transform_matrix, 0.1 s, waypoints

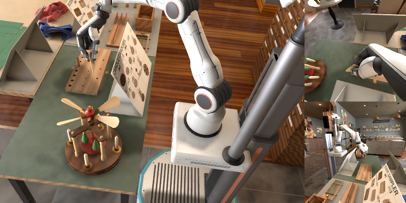R 610 -231 222, -26 55 -79, 93 -7 -35, 0, tips 23 59 176, 30 81 177, 5 77 175, -14 57 94, -30 56 85. Base. Camera 286 770 1059, 1 -68 -74, -99 -10 9
matrix: 0.249 0.933 -0.259 0.610 0.832 -0.070 0.550 -0.231 0.495 -0.352 -0.794 0.222; gripper: 0.000; thumb: 0.023 0.059 0.176; index: 0.030 0.081 0.177; middle: 0.005 0.077 0.175; ring: -0.014 0.057 0.094; little: -0.030 0.056 0.085
base: 0.000 0.000 0.000

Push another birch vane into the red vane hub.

matrix: 0.418 0.852 -0.316 0.586 0.660 -0.046 0.750 -0.144 0.624 -0.522 -0.581 0.247; thumb: 0.023 0.064 0.174; index: 0.030 0.078 0.177; middle: 0.006 0.075 0.174; little: -0.030 0.056 0.084
